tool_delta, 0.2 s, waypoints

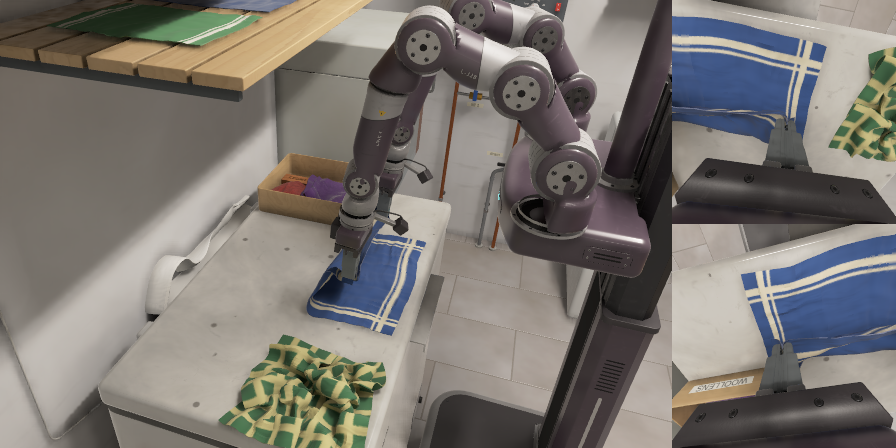R 130 708 1152, -7 100 3, -34 0 -94, 3. L 44 709 916, -7 100 3, -35 0 -94, 2. Base. Camera 812, 1 54 84, 100 -2 0

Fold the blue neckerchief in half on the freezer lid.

R533499523500498500499 L533499523500498500498 B500500500
